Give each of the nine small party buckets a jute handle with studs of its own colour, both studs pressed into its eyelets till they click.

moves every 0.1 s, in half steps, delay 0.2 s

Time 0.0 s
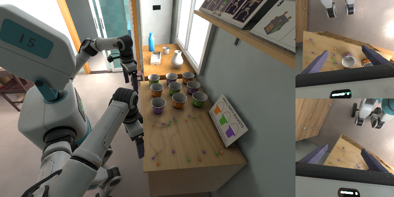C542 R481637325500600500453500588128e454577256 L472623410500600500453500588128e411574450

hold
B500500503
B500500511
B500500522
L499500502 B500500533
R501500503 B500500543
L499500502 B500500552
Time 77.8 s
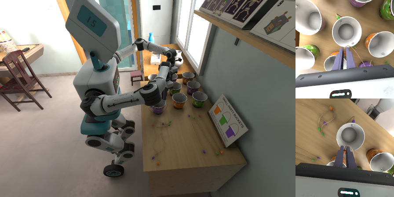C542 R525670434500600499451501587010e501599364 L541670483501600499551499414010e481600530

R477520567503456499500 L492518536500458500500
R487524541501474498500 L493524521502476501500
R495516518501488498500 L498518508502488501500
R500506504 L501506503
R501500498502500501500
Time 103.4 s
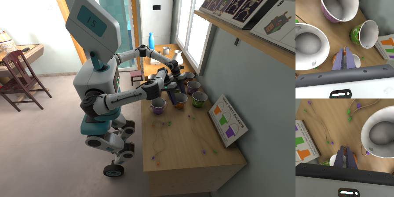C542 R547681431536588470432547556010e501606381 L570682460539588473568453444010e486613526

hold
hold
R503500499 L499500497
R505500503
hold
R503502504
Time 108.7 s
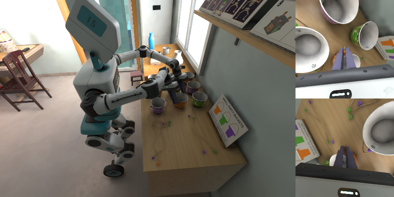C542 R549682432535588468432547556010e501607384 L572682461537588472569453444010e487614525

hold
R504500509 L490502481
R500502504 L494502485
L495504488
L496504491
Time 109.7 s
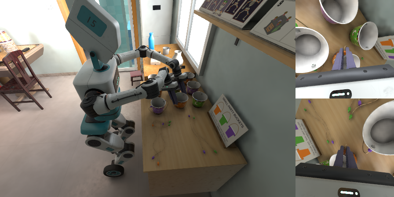C542 R549682432536588469432547556010e501607384 L572682461537588471568453444010e487614525

R495496493 L503500504505496496500
R497498494
hold
hold
hold
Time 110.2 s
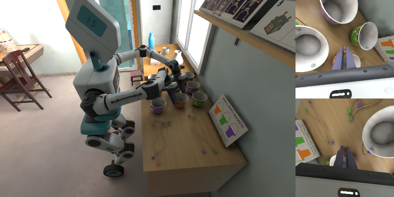C542 R548681431536588470431547556010e501606381 L572682461540588474568453444010e487613525

R502500501
R504500505
R504500505
R503500504
R503500504 L499500497
R501502503
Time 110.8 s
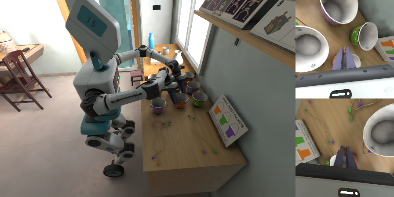C542 R549681431536588470432547556010e501606382 L572682461540588475568453444010e487613525

R502504501
R502504501
R500504500
R500506500
R502504501
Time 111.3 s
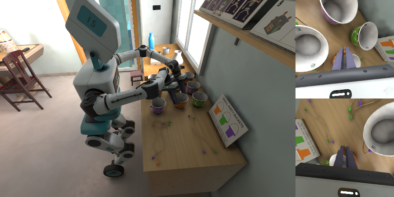C542 R549682432536588470432547556010e501607383 L572682461540588475568453444010e487613524

hold
R503502506 L502502501495504504500
R505502507 L504502500492506507500
R506502510 L500502496
R508500511 L494498490e501494498
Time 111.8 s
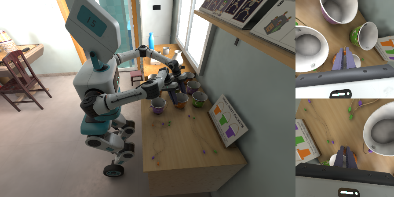C542 R549682432536588470432547556010e501607383 L572682461539588474568453444010e487613524

R508500514 L490498485e502488496
R510500515504498497500 L485498481
R510500515 L485500478
hold
R503500511 L492502482
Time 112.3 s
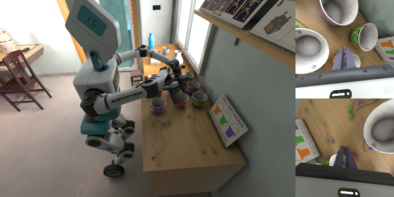C542 R550682433535588468432547556010e501607386 L573682462538588473569453445010e487612525

R500502504 L496502486
hold
L495504493
R502500505
hold
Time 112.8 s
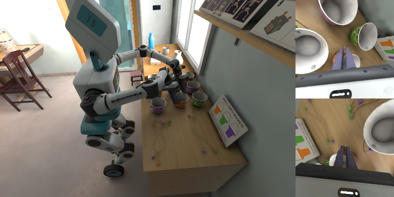C542 R550682433536588470432547556010e501607384 L573681461537588471568453444010e487613524

R501500503
R500500500 L496504495500500500500
R497498496 L497502496503500499500
R497496494 L500502500504498497500
R495496493 L503500504505498496500
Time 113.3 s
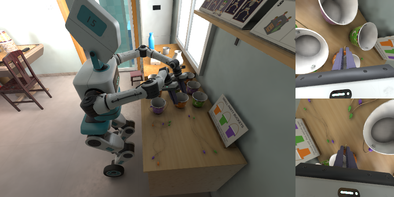C542 R550682433536588470432547556010e501607383 L573682461537588471568453444010e487613524

R496498495 L503500504504498497500
hold
hold
R501500498
R502502496
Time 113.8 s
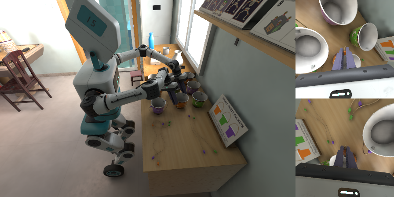C542 R549681431537588470432547556010e501606381 L573682461540588474568453444010e487612524

R502502496
R502500496
hold
hold
hold
